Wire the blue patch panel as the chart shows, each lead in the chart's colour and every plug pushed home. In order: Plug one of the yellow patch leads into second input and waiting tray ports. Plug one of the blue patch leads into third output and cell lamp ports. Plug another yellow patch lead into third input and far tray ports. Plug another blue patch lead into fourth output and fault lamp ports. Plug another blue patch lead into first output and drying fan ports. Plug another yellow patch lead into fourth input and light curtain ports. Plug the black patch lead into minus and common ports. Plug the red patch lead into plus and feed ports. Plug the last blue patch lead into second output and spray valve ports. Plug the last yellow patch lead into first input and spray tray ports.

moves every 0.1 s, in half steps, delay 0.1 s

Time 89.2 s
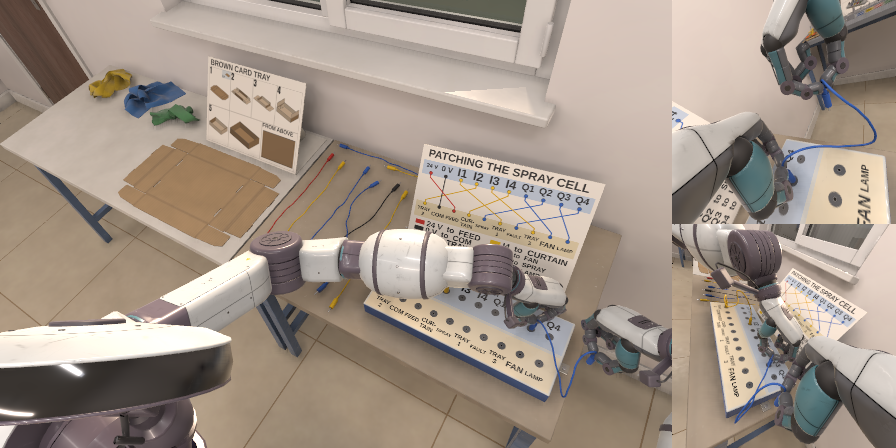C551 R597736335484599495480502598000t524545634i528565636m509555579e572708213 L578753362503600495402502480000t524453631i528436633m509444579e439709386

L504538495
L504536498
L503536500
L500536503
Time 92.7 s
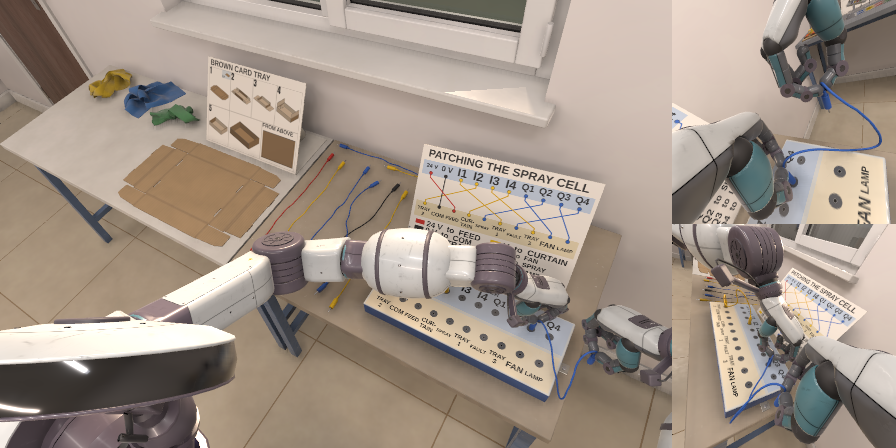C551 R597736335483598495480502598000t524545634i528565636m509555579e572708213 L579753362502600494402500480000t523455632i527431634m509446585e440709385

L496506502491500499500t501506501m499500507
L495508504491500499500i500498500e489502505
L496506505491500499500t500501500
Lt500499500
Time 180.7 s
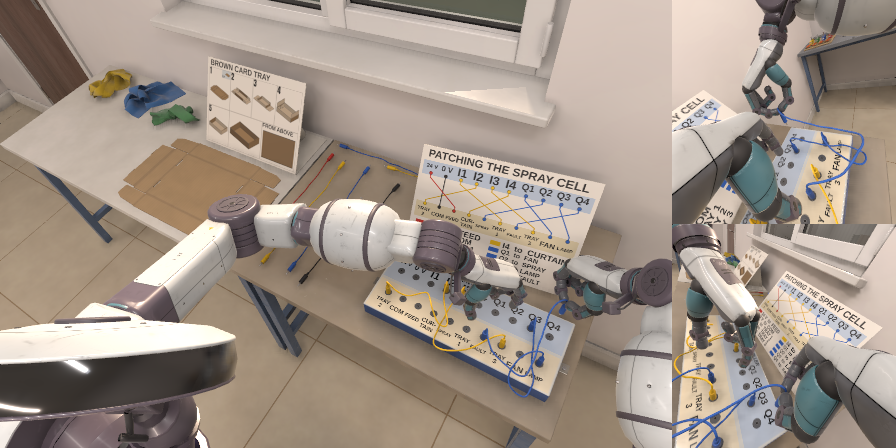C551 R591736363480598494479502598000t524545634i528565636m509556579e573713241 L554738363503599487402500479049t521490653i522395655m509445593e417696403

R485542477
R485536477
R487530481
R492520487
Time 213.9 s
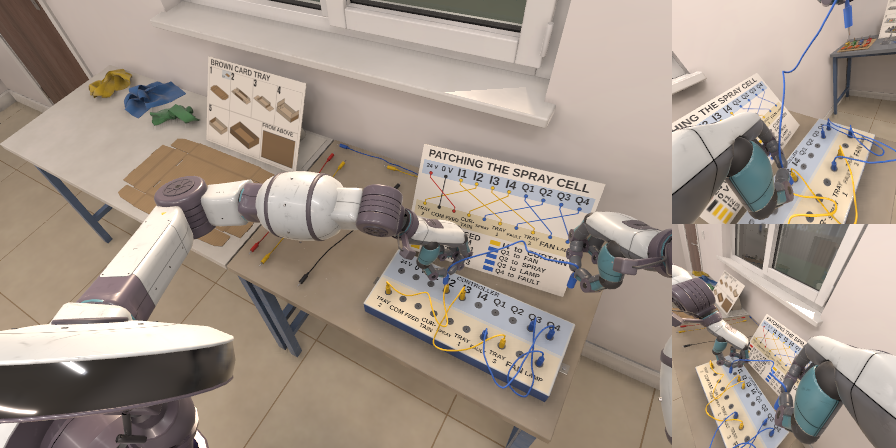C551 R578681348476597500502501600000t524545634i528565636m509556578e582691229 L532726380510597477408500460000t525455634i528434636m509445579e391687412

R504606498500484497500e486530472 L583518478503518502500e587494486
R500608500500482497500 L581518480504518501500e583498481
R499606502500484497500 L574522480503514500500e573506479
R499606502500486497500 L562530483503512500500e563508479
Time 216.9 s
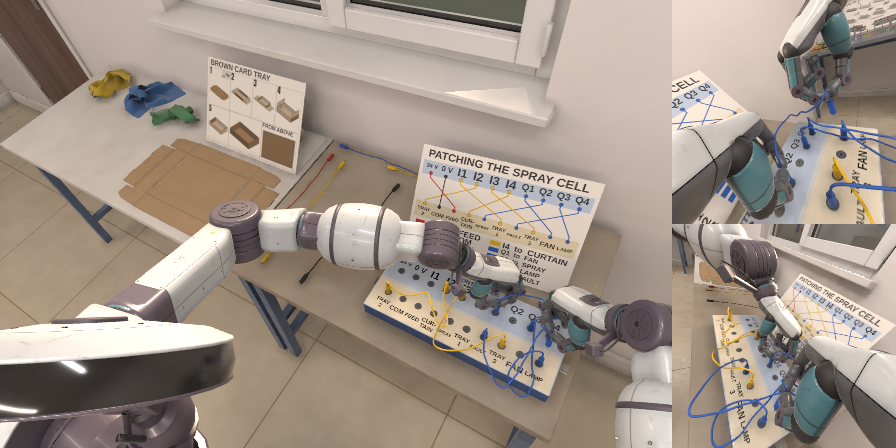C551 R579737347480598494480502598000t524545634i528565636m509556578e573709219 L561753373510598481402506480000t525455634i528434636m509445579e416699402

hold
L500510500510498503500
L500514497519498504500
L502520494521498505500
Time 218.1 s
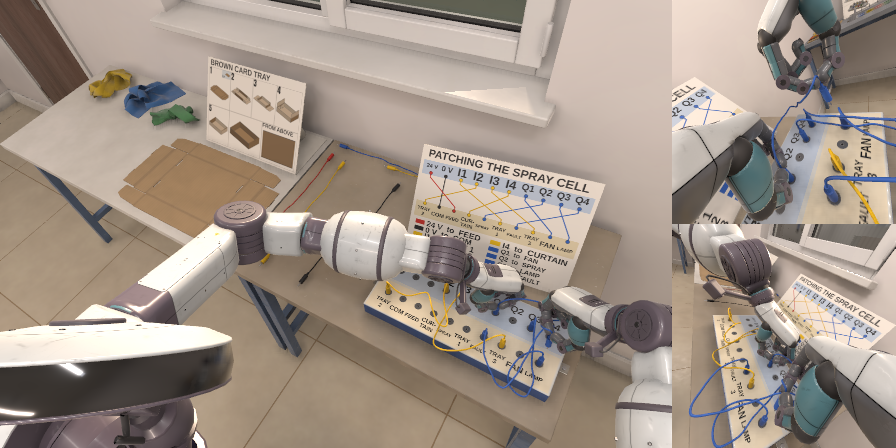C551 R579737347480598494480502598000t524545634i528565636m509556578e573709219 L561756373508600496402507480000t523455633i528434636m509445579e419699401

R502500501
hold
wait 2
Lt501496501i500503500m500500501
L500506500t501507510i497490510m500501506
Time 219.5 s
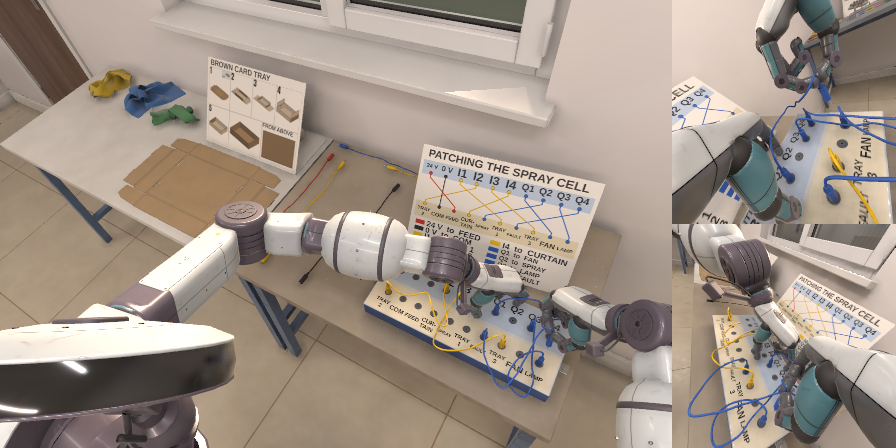C551 R579736347480598494480502598000t524545634i528565636m509556578e573709219 L561756373507600496402506479049t521490653i521395655m509445592e419699401

L500500500
L500498500
L500494500
L500492500
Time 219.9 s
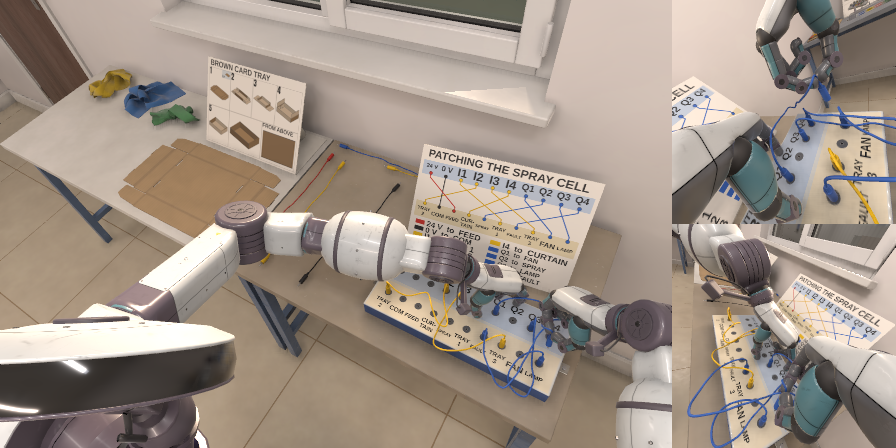C551 R579737347480598493480502598000t524545634i528565636m509556578e573709219 L561756373507600496402506479049t521490653i521395655m509445592e419699401

L499490502e500488507
L499484504
L497474510
L494464518
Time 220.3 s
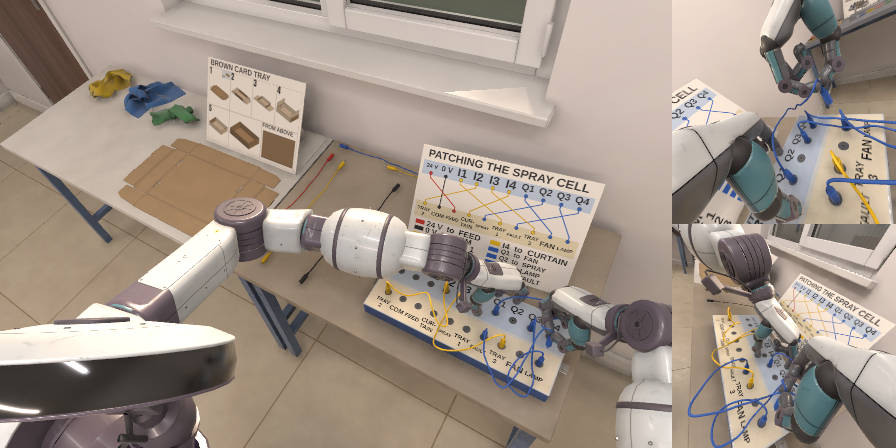C551 R579737347480598493480502598000t524545634i528565636m509556578e573709219 L560754374507600496402506479049t521490653i521395655m509445592e419697402

L487458528497500500500
R497500500 L478456534493500502500
R489496502 L469458532492500504500
R479490502 L460466521489500505500e464474518
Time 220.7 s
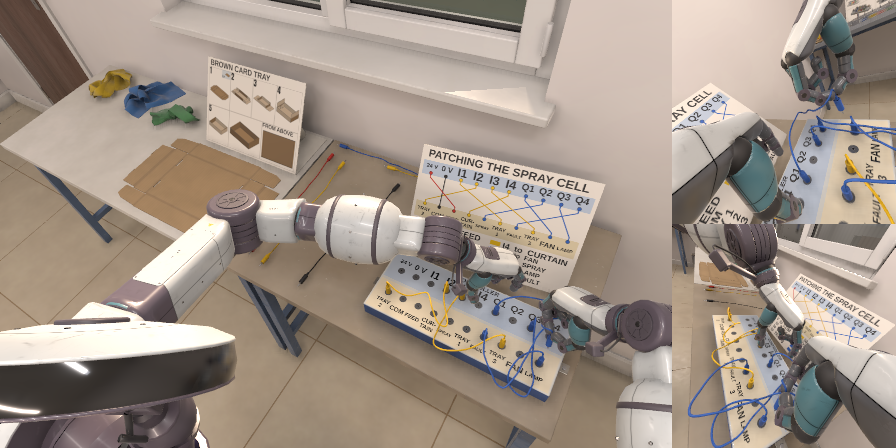C551 R579736347480598494480502598000t524545634i528565636m509556578e573709219 L557744380506600494402505479049t521490653i521395655m509445592e414692406

R469490502 L455474497489500505500
R460494503 L454480469492500504500
R460508503 L456490441495502504500
R470522503 L459492423e482504504
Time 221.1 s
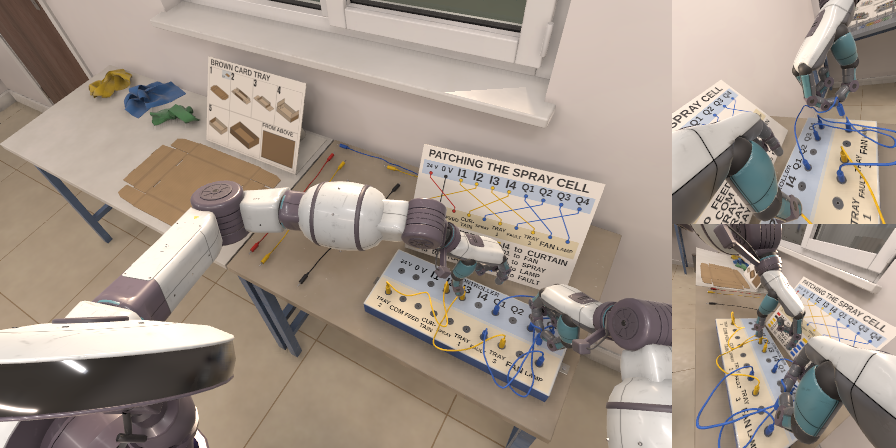C551 R572735348480598494480502598000t524545634i528565636m509556578e573709219 L547739377504599487402501479049t521490653i521395655m509445592e407690408

R484538501 L465496420499500502500e489504502
R493544500 L470496426e496506499
R498540499 L475496442
R500534500 L482498460
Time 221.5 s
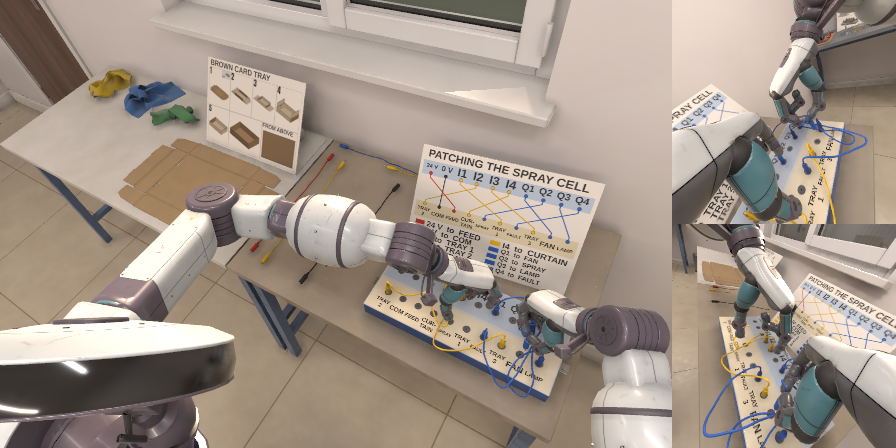C551 R568743348480598493480502598000t524545634i528565636m509556578e571713218 L540738360503599487402501479049t521490653i521395655m509445592e405691408

R502524501 L491498479
R500516500
R500508500
L500500500
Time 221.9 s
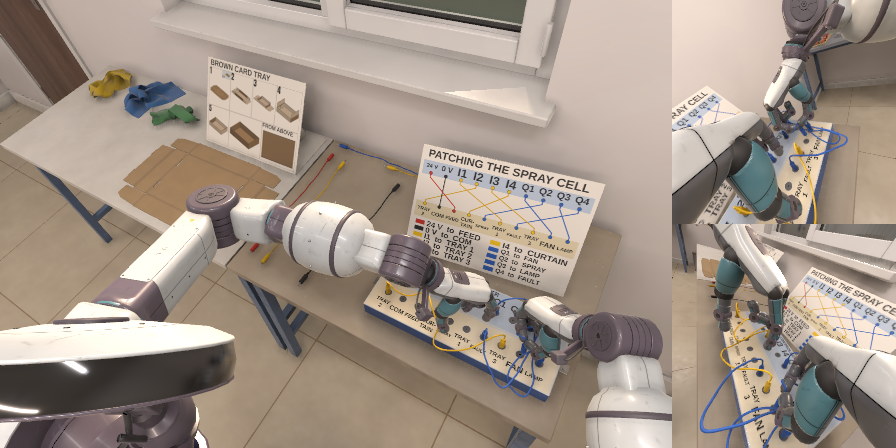C551 R568748348480598493480502598000t524545634i528565636m509556578e570714217 L538738357503599487402500479049t521490653i521395655m509445592e405692408

hold
hold
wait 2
R498506506
R497512510
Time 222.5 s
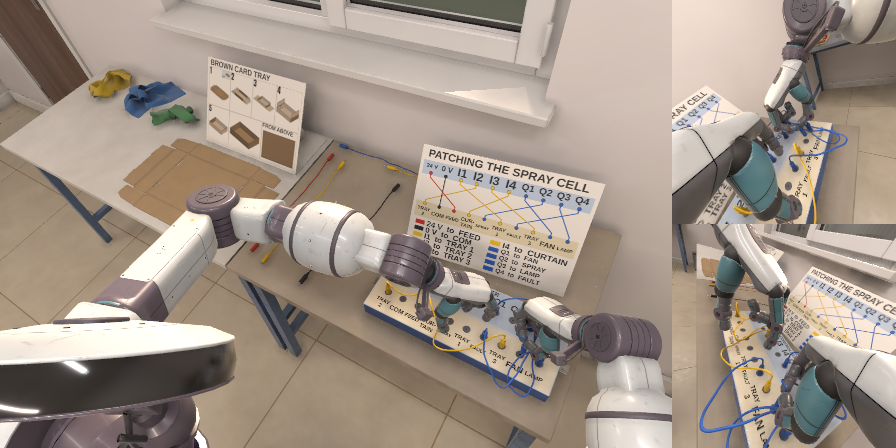C551 R568748348480598494480502598000t524545634i528565636m509556578e570714218 L538738357503599487402500479049t521490653i521395655m509445592e405692408

R497514508
R499512502
R501512498
R501514498504500501500
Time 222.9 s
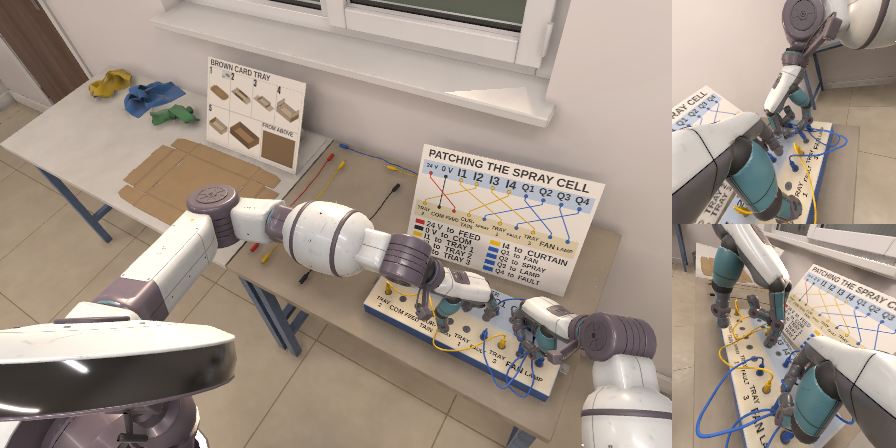C551 R568751349480598494480502598000t524545634i528565636m509556578e569716218 L538738357503599487402500479049t521490653i521395655m509445592e405692408

R502516494513500502500
R503514490518500503500
R503512490513500502500
R500512493506500502500
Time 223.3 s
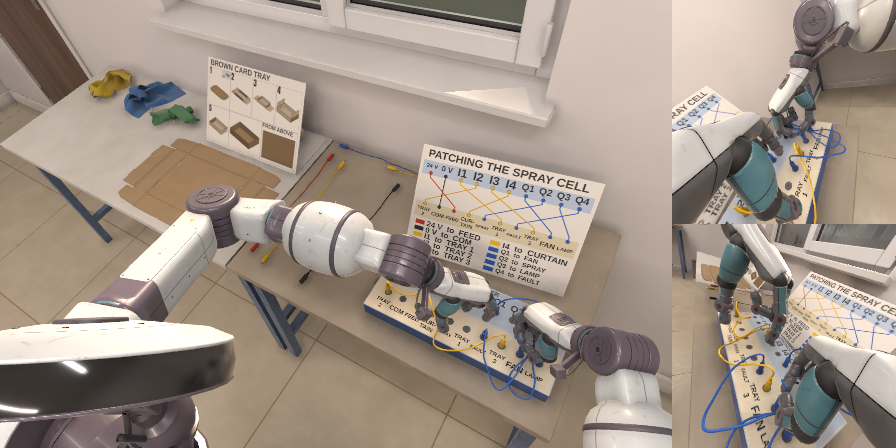C551 R568752348479598502479493598000t524545633i528565636m509556578e567717214 L538737357503599487402500479049t521490653i521395655m509445592e405692408

R500506500503500502500
R500506500
hold
hold
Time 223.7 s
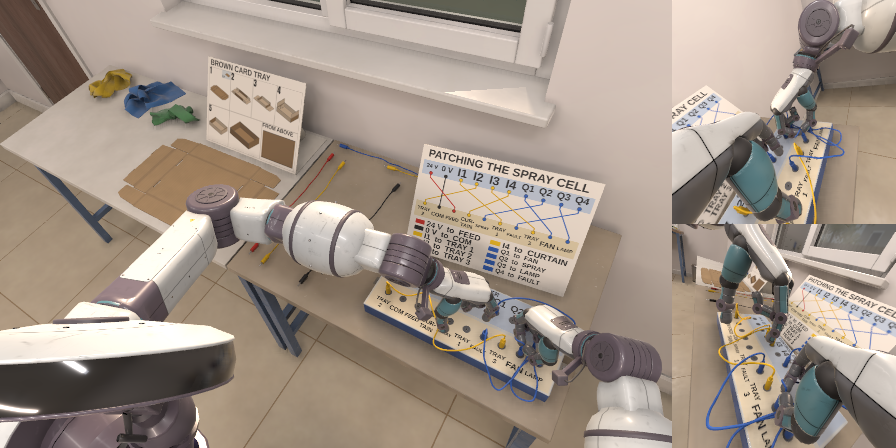C551 R568753348478597504479491597000t524545633i528565636m509556578e567717212 L538738357503599487402500479049t521490653i521395655m509445592e405692408

hold
R497510500501500491500
R496514499503502482500
R495520496504502478500
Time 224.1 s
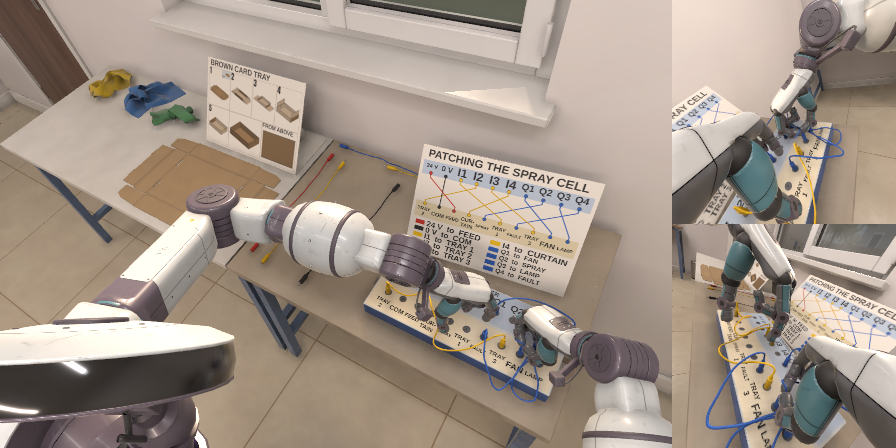C551 R568753348482598505479491597000t524545633i528565635m509556578e567717211 L538738357503599487402500479049t521490653i521395655m509445592e405692408

R497526498504502481500
R498534499
R501540498500500497500
R503534500
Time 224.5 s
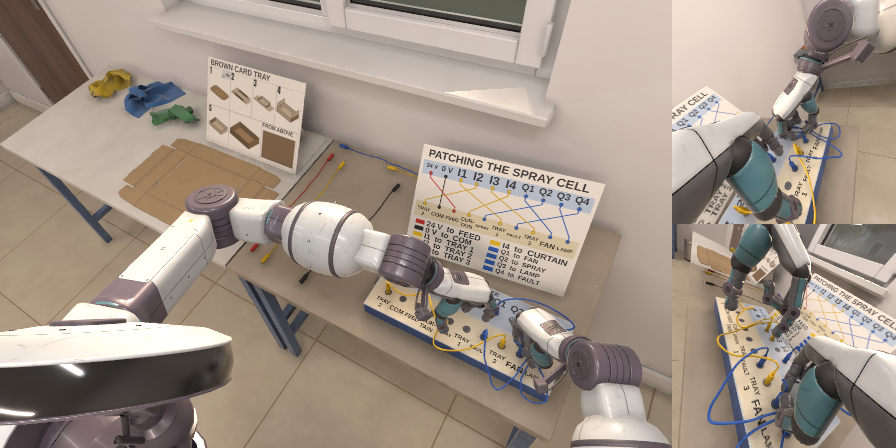C551 R569756348493599508480491597000t523544632i528566635m509556578e566717208 L537737356503599487402500479049t521490653i521395655m509445592e405692408

R502524501
R500516500
R498508499
R498506499
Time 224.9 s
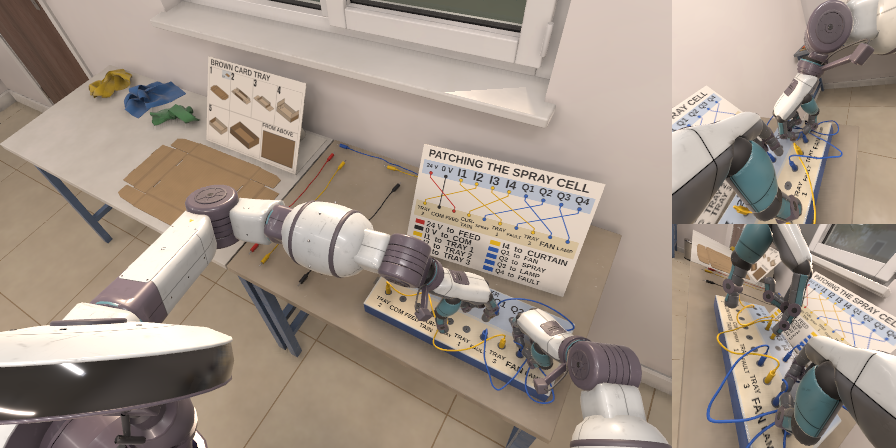C551 R569756348493599507480491597000t523544632i528566635m509556578e566717208 L537737356503599487402500479049t521490653i521395655m509445592e405692408

hold
hold
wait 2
Rt501503501i500496500m500499501 L502488501t500497497i500503497
R497506500t501491511i497511511m500499506 L503472502t501492490i501506491
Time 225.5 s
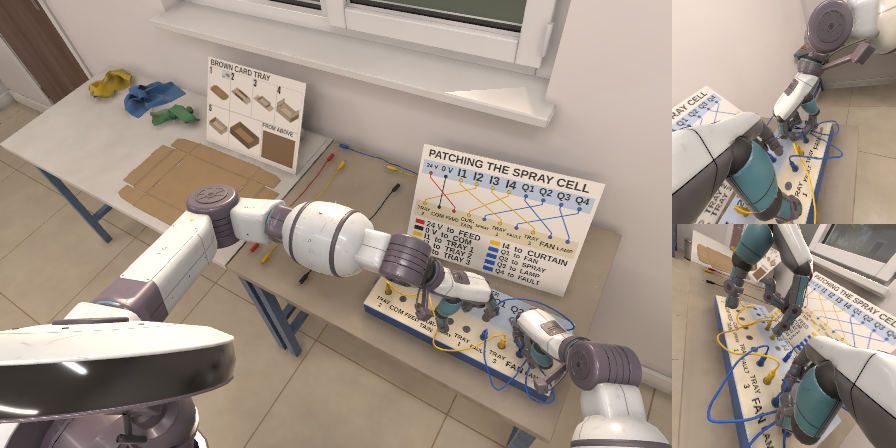C551 R569756348493599507480491597000t523545633i528566635m509556578e566716208 L538737357503599487402500479049t521489653i521395655m509445592e405692408

R498506499t499476518i495529517m500498512 L505450504t502489483i502508486
R498508499t498468518i494536516m500500510 L504434508t502491483i502508484e507460510
R498512499t498463514i497531507m499500508 L501422513t501493490i502509490e502450514
R502500504t500474503i498526502 L496420522t501492496i502509495e497450515
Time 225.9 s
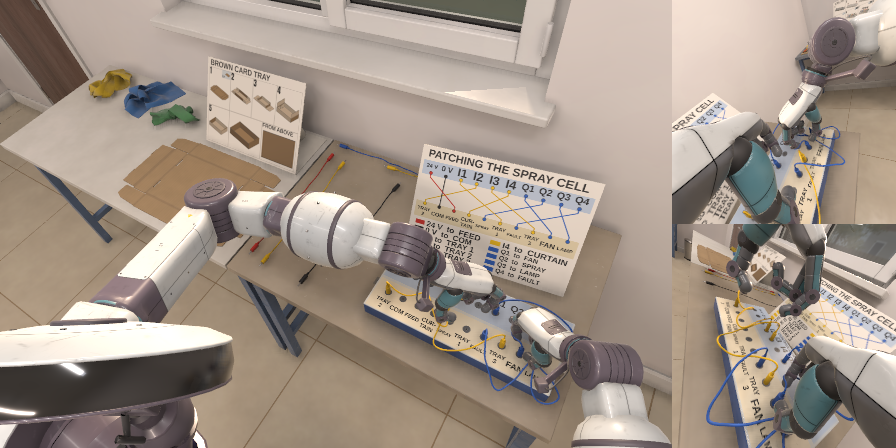C551 R568756348493599507479491597032t522521652i522594653m509554590e566716208 L538725358503599487402500479030t524477635i524407637m509445592e407684410

R502488504t500481500i498521500 L481436536502502501500t500490499i501510499e479460515
R505478504i498517499m500500501 L465462548i501505500e458472514
R512464507t499495500 L450488565504502501500i501505500e435486514
R520454507t499501500 L440510575504504501500t500501500e422496512
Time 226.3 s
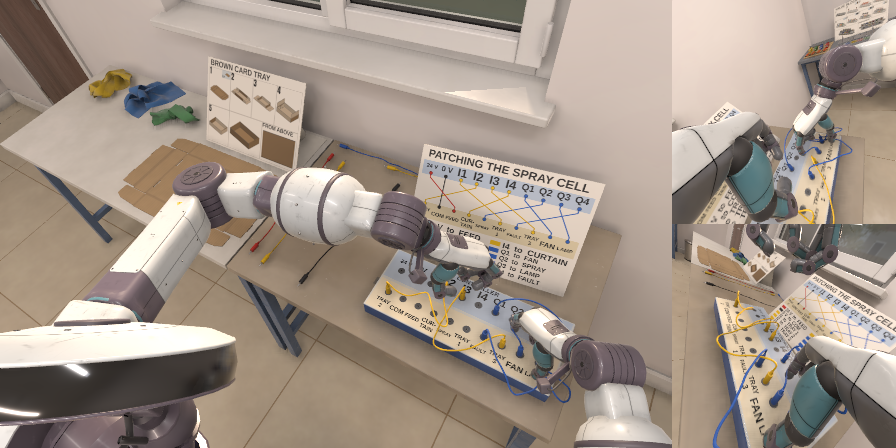C551 R570752348493599508479491597062t522500653i521610655m508554593e567714208 L533714366503599488402500480015t524467633i526417635m509445592e398677413

R525438503t499504500i500507499 L436522582504506501500t500501500i500503500e414500509
R530422500t499506500i500501500 L434522583506504502500t500498500e414498506
R530410490t499506500i500497500 L434522581506504502500t501500500e416498503
R527406483t499506500i500496500 L433520578506504502500t500498499i500502499m500501499e418498500
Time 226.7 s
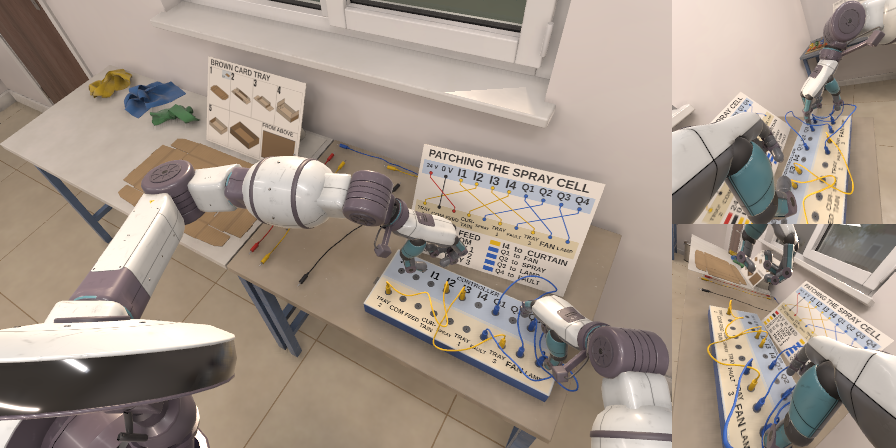C551 R574740348493599508479491597062t522503653i521616654m508554593e570710210 L521717382502600492401501483013t524466633i526420635m509445592e384677415

R523410482t500505500i501495500 L434520581507504500500t500499500i500499500m500500501e421496497
R516422485i500494500 L433522582506504502500i500501500m500500501e423496493
R511444488i500494500 L434522583506504502500t500498499i500502499m500500499e427496491
R508464493 L436522582506504502500t501496499i501504499m500501496e433496491
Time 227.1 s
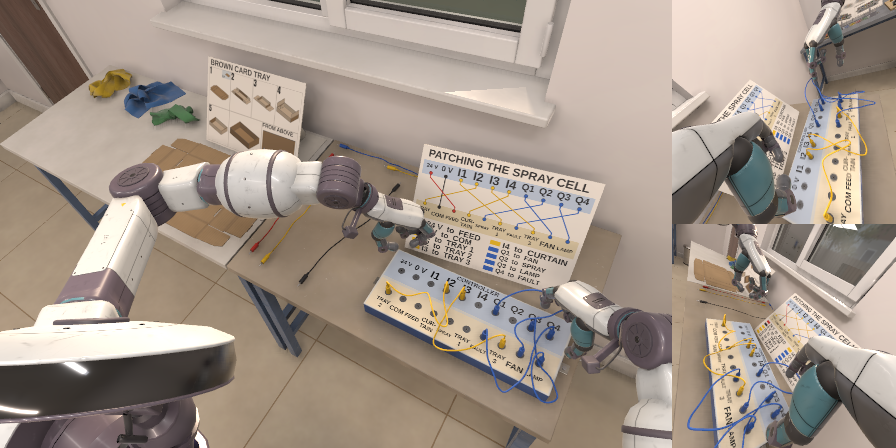C551 R580720344493599508480491597051t521510653i521609654m508554593e574701209 L505722401501600497401501487011t524465633i526421635m509445593e363676414

R505484496 L434524581506504502500t500499500i500499500m499500500e434498489
R503496500 L434522581506504502500e439496488
L434520581504504501500i499497501e441494486
L434520581504504501500m500500501
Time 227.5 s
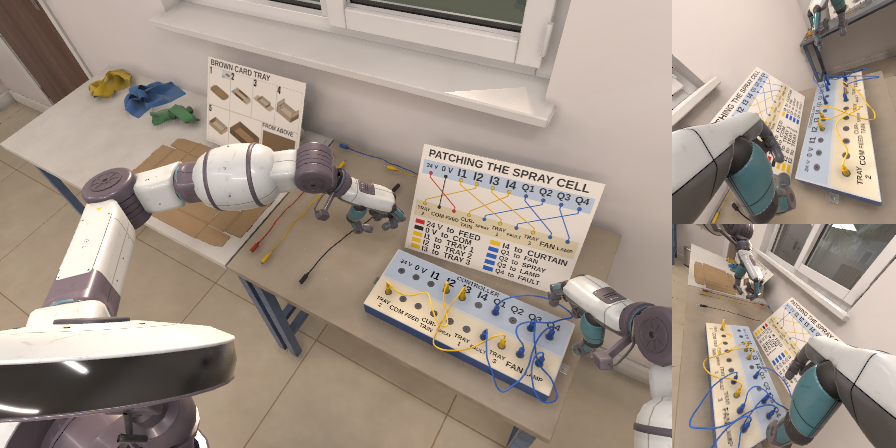C551 R580717343493599508480491597050t521510653i521606654m508554593e575700209 L491727419501600502400501490009t524463633i526421635m508446592e349676411

L434520581507504500500
L434522581507504500500
R500500500 L436522582506504502500e458494487
L434522581506504502500
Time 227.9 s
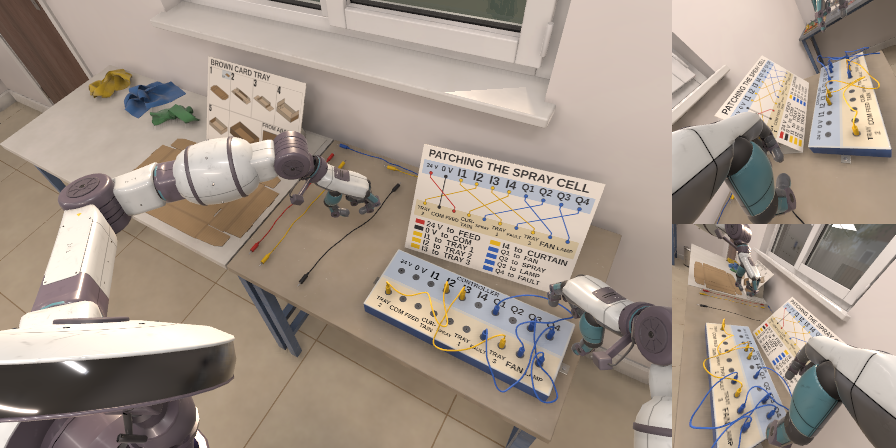C551 R580717343493599507480491597050t521510653i521606654m508554593e575700209 L478731435501600506400501493010t524463633i526420635m508446593e341676408

L434520581506504502500
L434520581506502502500
L435524579506502502500
L436526577506504502500e481500491
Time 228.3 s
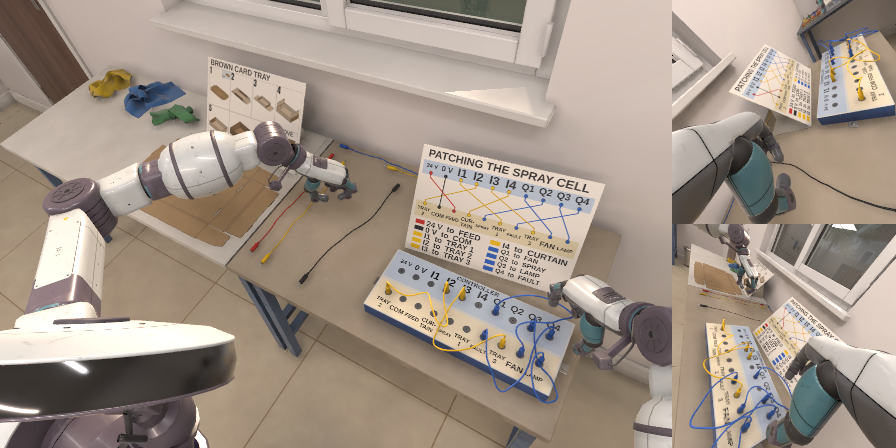C551 R580717343493599507480491597050t521510653i521606654m508554593e575700209 L464735453500600510400501496010t524463633i526420635m508446593e334676406

L443534572504504501500e488502493
L448542564504502501500e492508494
L453552557
L458554554
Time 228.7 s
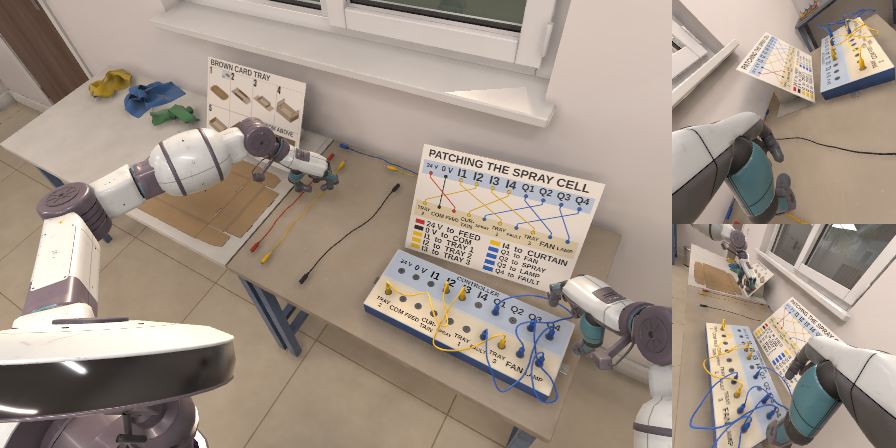C551 R580717343493599507480491598050t521510653i521606654m508554593e575700209 L451744470500599513400500498010t524463633i526420635m508446593e331678404

L465556544
L471548536
L478534526
L485520517
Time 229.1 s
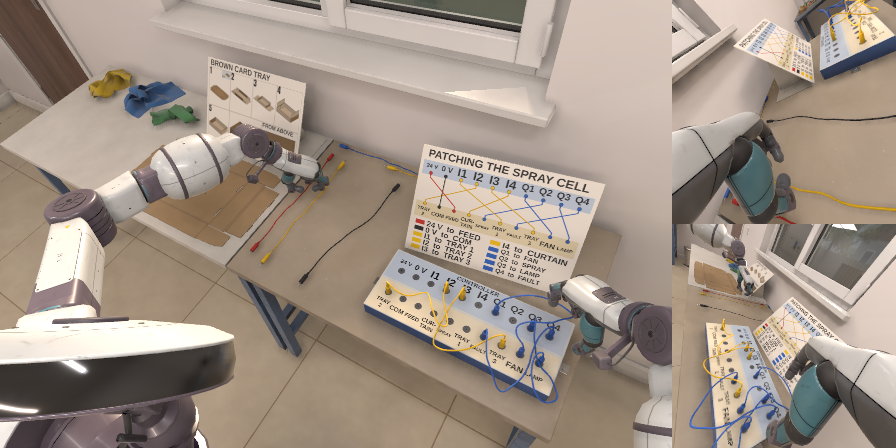C551 R580717343493599507480491598050t521510653i521606654m508554593e575700209 L444754478500599513400500498010t524463633i526420635m508446593e332682404

L492510507
hold
L500500500
hold
hold
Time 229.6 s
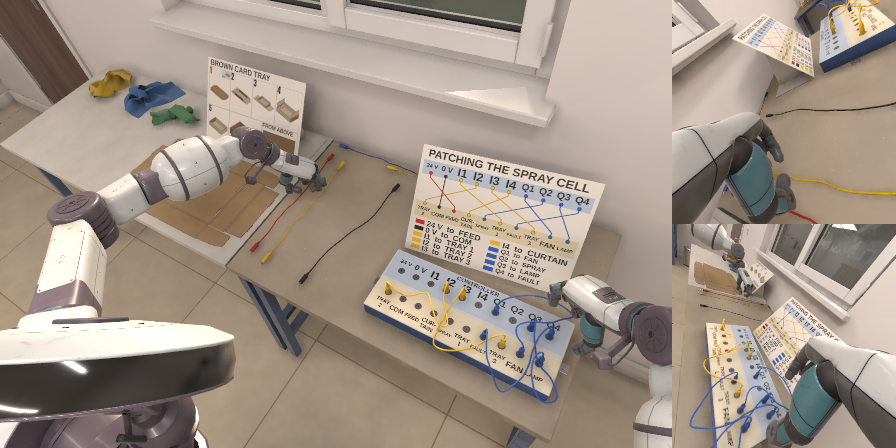C551 R580717343493599507480491598050t521510653i521606654m508554593e575700209 L442756481500599514400500498010t524463633i526420635m508446593e333683403

Rt500502499i500494494 L500512500
Rt501506495i502491489 L502526501
Rt502509487i503490485 L502544501e509512501
Rt502511482i503492487 L503554500
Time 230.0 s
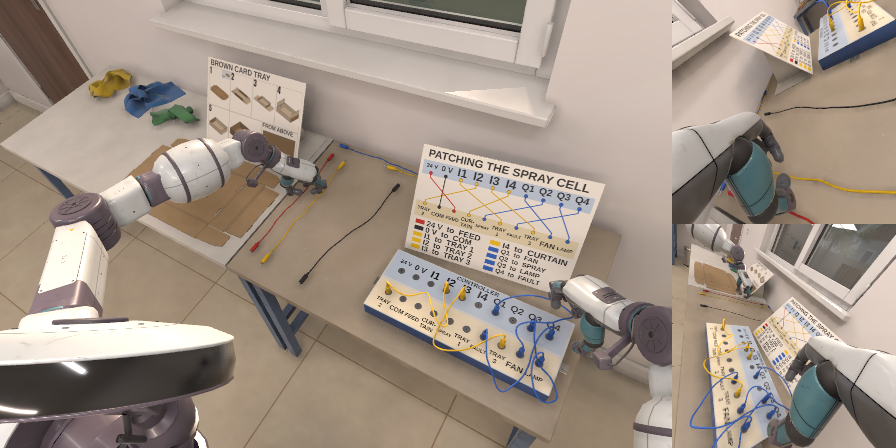C551 R580717343493599507480491598040t522515650i522597645m508554593e575700209 L442760481500599514400500498010t524463633i526420635m508446593e333684403

Rt501508486i502492492 L501554498
Rt501505493i501497497 L500546500
Rt500504498i500497500 L499536502
Rt500502499i500497500 L500528500
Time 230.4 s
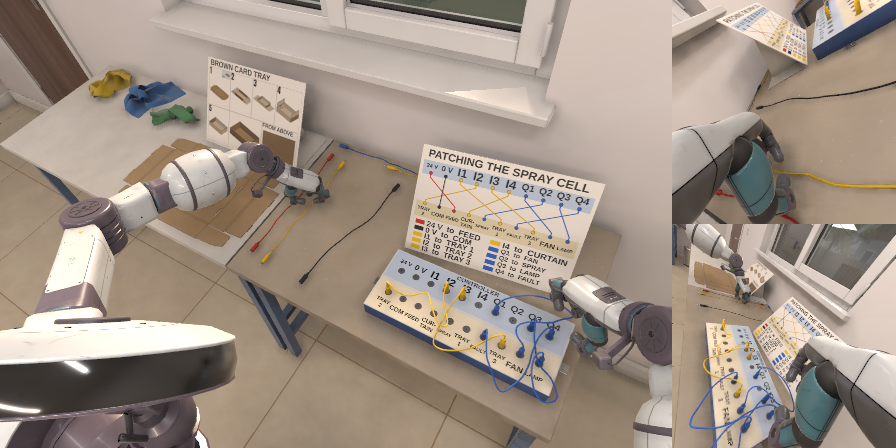C551 R580717343493599507480491598026t524526634i525589635m508554593e575700209 L442771481500599514400500498010t524463633i526420635m508446593e336688403

L501518498
Rt500502500 L500510500
Rt500501500
Rt500503499i500497499m500500498
Rt500502500i500499500m501500500 Li500499501
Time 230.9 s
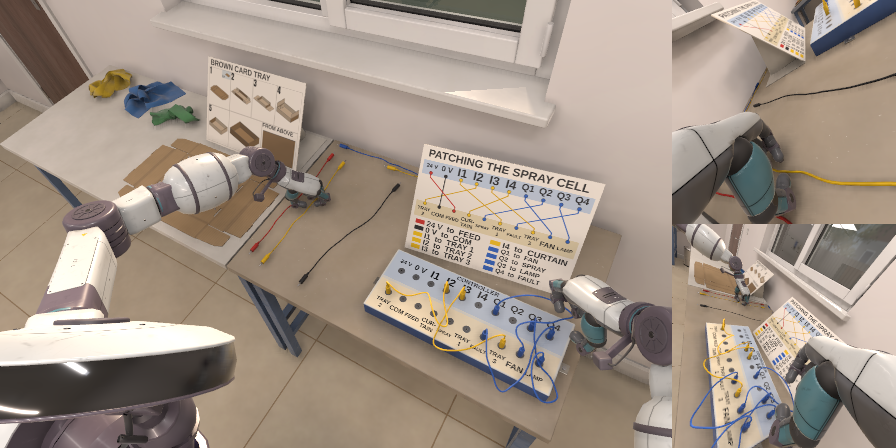C551 R580717343493599507480491598021t524529633i525585635m508554593e575700209 L443774481500599514400500498009t524463633i526421634m508446593e337690403

Ri500499500
Ri500501500m500500501 L498506499t500498500i500500501
Ri500501500 Lt500495500i500504501
hold
Li500504501
